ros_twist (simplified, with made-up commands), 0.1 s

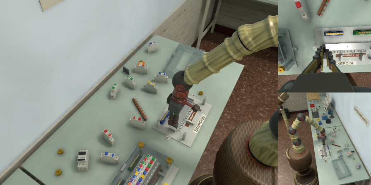R 446 -12 77, 1 0 -100, -20 -98 0, 8. Base. Camera 390 632 975, 23 -63 -74, -94 -34 0

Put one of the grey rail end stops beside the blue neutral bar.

twist: {linear: {x: -0.002, y: -0.004, z: -0.033}, angular: {x: 0.00, y: 0.00, z: 0.00}}
gripper: {position: 0.000}
cmd_vel: {linear: {x: 0.000, y: 0.000}, angular: {z: 0.00}}
